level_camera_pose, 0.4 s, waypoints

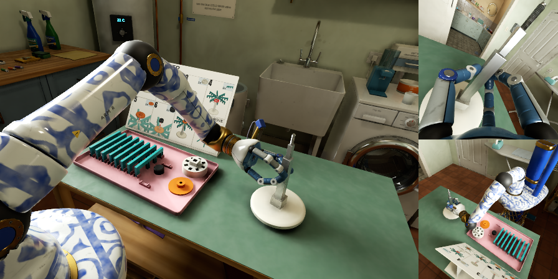R 215 371 458, 73 0 -69, -69 -2 -73, 11, tips 0 -23 146, 1 7 145, -8 7 142. Camera 514, 4 53 85, 100 -8 0
R554593365573500431431498427011t500500500i500500500m500500500

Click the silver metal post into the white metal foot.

R546592350563500422422498437021t500529484i473478470m524484479
